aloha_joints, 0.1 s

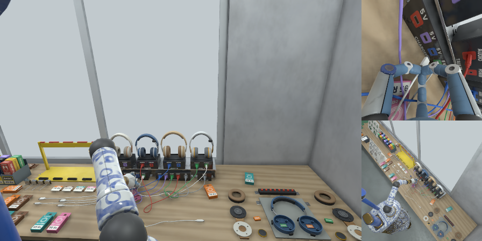R joints -32 69 -6 84 56 -30 31, 710 212 35, 80 -10 -60, 24 -85 46, 0, tips 0 -9 133, 5 3 132, -7 5 133. Torso joints 589. Base. Camera -267 -179 784, 94 8 -33, 7 -100 -4
[-0.551, 1.205, -0.099, 1.461, 0.980, -0.526, 0.537, 0.00, 0.000, -0.009, 0.133, 0.005, 0.003, 0.132, -0.007, 0.005, 0.133, 0.589, 0.000, 0.000, 0.000]

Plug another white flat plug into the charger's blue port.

[-0.548, 1.204, -0.099, 1.462, 0.974, -0.526, 0.540, 0.00, 0.000, -0.005, 0.130, 0.001, 0.001, 0.129, -0.002, 0.001, 0.129, 0.589, 0.000, 0.000, 0.000]
